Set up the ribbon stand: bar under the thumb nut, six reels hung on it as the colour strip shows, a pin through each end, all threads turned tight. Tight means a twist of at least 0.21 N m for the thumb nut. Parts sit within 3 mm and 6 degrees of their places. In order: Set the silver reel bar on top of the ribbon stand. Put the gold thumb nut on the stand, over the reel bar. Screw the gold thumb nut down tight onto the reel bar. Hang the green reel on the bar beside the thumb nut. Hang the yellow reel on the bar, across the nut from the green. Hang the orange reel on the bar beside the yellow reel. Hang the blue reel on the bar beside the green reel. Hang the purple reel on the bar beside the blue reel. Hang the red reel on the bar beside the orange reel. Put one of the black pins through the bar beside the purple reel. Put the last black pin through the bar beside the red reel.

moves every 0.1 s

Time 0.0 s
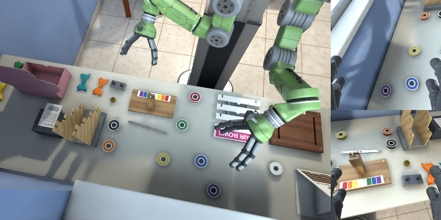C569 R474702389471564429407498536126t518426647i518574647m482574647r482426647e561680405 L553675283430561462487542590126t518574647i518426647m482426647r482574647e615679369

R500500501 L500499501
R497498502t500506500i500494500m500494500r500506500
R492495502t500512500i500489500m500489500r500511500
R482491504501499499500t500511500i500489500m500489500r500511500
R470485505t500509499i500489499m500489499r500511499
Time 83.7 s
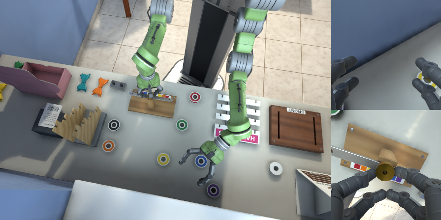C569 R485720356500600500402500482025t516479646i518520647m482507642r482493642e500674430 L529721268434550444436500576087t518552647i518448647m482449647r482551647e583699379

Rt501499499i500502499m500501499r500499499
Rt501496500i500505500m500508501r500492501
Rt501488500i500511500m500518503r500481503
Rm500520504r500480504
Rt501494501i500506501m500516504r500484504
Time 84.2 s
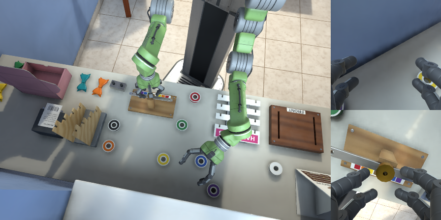C569 R485719356500600500402500482046t518468646i518530646m482524645r482476645e500674429 L529721268434550444436500576087t518552647i518448647m482449647r482551647e583699379

Rm500509502r500491502
R501499501500502500500t501504500i500496500m500497501r500503501
R502500502500507500500t500509500i500490500m500489501r500511501
R502500502500512500500t500512500i500488500e500504499 Le500499499
R502500502500513500500t500512500i500488500m500488500r500512500
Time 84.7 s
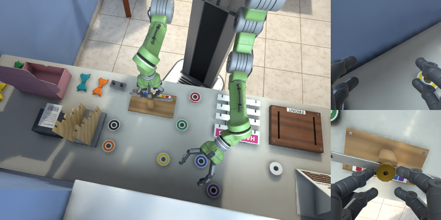C569 R486720356500600500400500494028t518478647i518522647m482520647r482481647e500675430 L529721268434550444436500576087t518552647i518448647m482449647r482551647e583698379

R502499501500511500500t500511500i500489500m500494500r500506500
R501500501500506500500t500501500i500498500m500497500r500503500
R500500501500503500500t500510496i500483493m500486494r500514494
R500500502500502500500t500523488i500466481m500470482r500531482
R501500501500504499500t500534480i500454468m500459470r500541470
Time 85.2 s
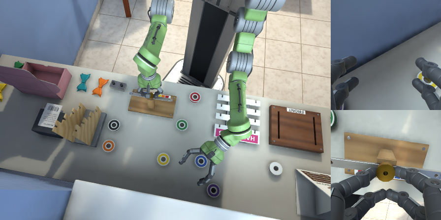C569 R486720356500600500400500503021t518482646i518518646m482505642r482495642e501675430 L529721268434550444436500576087t518552647i518448647m482449647r482551647e583698379

R501499501499507500500i500455470m500468476r500532476
R501499501499509500500t500534481i500454469m500467477r500533476
R502499502500511500500t501533481
R502499501500513500500
R502499501500514500500e500501499 Le500499499
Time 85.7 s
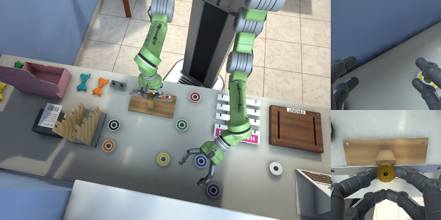C569 R487720355500600500402500521020t517482646i518519646m482505642r482495642e501673430 L529721268434550444436500576087t518552647i518448647m482449647r482551647e583698379

R502498501500514500500
R502499501500514500500
R502499501499514500500
R502499501499514500500
R502499501500512500500
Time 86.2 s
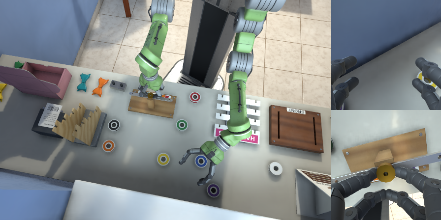C569 R488720355500600500409500542020t517482646i518519646m482504642r482495642e501673430 L529721268434550444436500576087t518552647i518448647m482449647r482551647e583698379

hold
hold
hold
R500500500500500500500
hold
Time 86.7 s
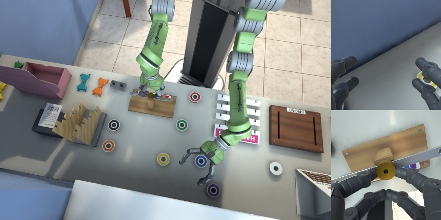C569 R489720356500600501411499545019t518483646i518518646m482504642r482495642e501673430 L529721268434550444436500577087t518552647i518448647m482449647r482551647e583698379

Ri499454469
Rt501532482i499454469
Rt501531483i499455471m500469478r500532478
Rt501516494i499476490m500484491r500517491
Rt500499500i500499500m500501500r500499500
R499500500i500501500m500502500r500498500
Rt500499500i500501500m500503500r500497500
Rt500499500i500501500m500502500r500497500
Rt500498500i500502500m500503500r500497500
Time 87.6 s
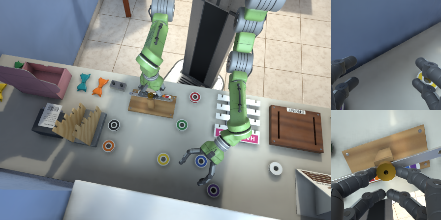C569 R489720356500600500411500545025t517480646i518521647m482508642r482491643e501673430 L529721268434550444436500576087t518552647i518448647m482449647r482551647e583698379

Rt501490500i500508500m500515502r500485502
Rt501489500i500510500m500517503r500484503
Rt501493500i500510500m500515503r500485503
Rt501500500i500508500m500509502
Rt500502500r500496501
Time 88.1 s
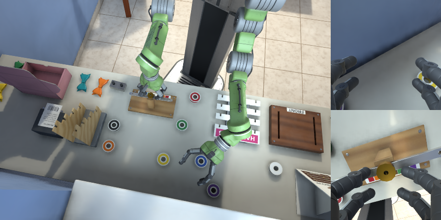C569 R489720356500600500411500545044t519471646i518531646m482526646r482474646e501673430 L529721268434550444436500576087t518552647i518448647m482449647r482551647e583698379

Rm500502501
Ri500499500m500499500r500501500
Rt500508498i500487498m500488497r500512497
Rt500516496i500476494m500478493r500522493
R499499501500497500500t500525490i500463485m500465484r500535484
R498498501499492500500t500496502i500503502m500508503r500492503e499507498 Le500499499
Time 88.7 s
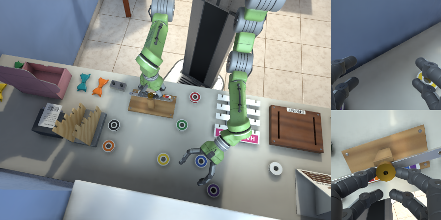C569 R489720356500600501410499544022t518481644i518519644m482507640r482493640e501673430 L529721268434550444436500576087t518552647i518448647m482449647r482551647e583698379

R497497501499485500500t500493503i500507504
R498497500499487500500t500492503i500508504
Rt500496501i500505502
R500500501500499500500t500499500i500501500
Rt500501499i500499499
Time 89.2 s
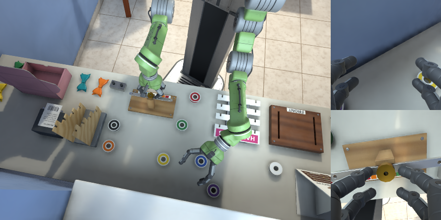C569 R488720355500600500405500530036t518474647i518526647m482525647r482476647e501675430 L529721268434550444436500576087t518552647i518448647m482449647r482551647e583698379

R500499501t500506500i500493499m500495500r500505500
Rt500511500i500488499m500490500r500510500
Ri500491500m500492500r500508500
Rt500507497i500489496m500489496r500511496e500506499 Le500499499
R500500502500501500500t500518491i500471486m500475487r500525487
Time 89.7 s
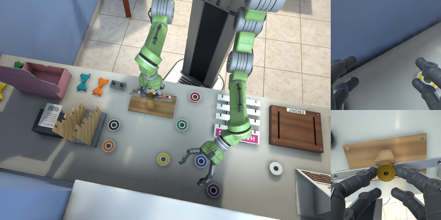C569 R488719355500600500405500530024t518481647i518521648m482515646r482485646e501675429 L529721268434550444436500576087t518552647i518448647m482449647r482551647e583698379

R500500502500502500500t500530482i500456471m500462474r500538474
R501499501500504500500t500533480i500453468m500465475r500535475
R501499501500507500500t500535479i500452467m500468477r500532477
R501499501499509500500t501534480m500468478
R501499501499508500500
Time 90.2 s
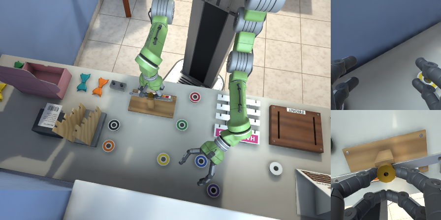C569 R488720355500600500408500538020t517482646i518519646m482505640r482495640e501675429 L529721268434550444436500576087t518552647i518448647m482449647r482551647e583698379

R501498501500507500500
R501499502500506500500
R501499502500506500500
R501499502500506500500
R502499502500508500500
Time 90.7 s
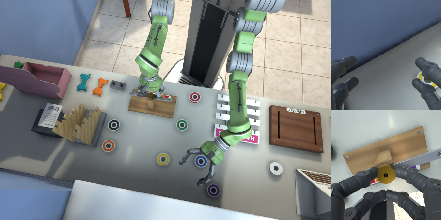C569 R488720354500600500413500549020t519483645i518519646m482504641r482495641e501675429 L529721268434550444436500576087t518552647i518448647m482449647r482551647e583698379

R502499502499512500500
R503499502499515500500
R502499502500512500500
R501499501500508500500e500491499 Le500501499
R500500500500506500500
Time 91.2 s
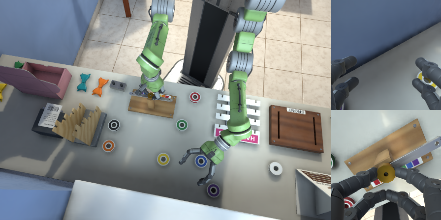C569 R489720354499600500423500564020t518483645i518519646m482504641r482495641e502672429 L529721268434550444436500576087t518552647i518448647m482449647r482551647e583698379

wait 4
Rt500521490i500467484m500479488r500521488
R500499501t500504499i500494499m500496499r500504499
Rt500499500i500501500m500501500r500499500
Rt501499500i500501500
Rt501498499i500501499m500501499r500499499
Rt500498500i500501500m500502500r500499500
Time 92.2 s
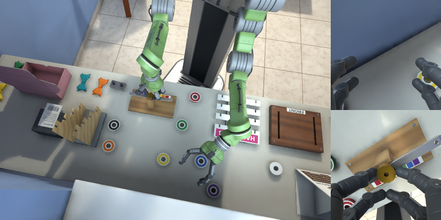C569 R489720354499600500424500565025t518480646i518522647m482507642r482493642e502671429 L529721268434550444436500576087t518552647i518448647m482449647r482551647e583698379

Rt500492500i500507500m500512502r500488502
Rt500488501i500513500m500520504r500481504
Rt500491501i500510500m500520504r500480504
Ri500504500m500514503r500486503
Rm500508501r500492501
